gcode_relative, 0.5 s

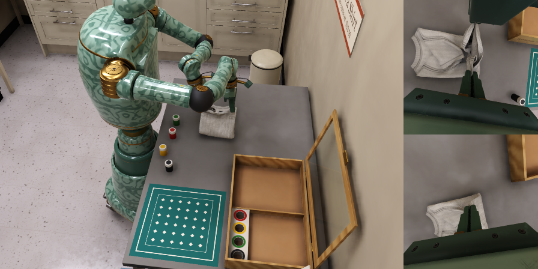R 479 -32 146, 15 -13 -98, -3 -99 13, 3. L 359 -27 138, 34 -20 -92, -17 -97 15, 4. Base. Camera 497 -1266 1261, -9 69 -72, 99 11 -1

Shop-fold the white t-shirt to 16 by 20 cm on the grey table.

T1 G91 G1 X1.4 Y69.6 Z-21.9 A-1.9 B-3.5 C-1.0 S1.1
T2 G91 G1 X0.5 Y64.8 Z-19.4 A-3.8 B0.1 C5.4 S1.0
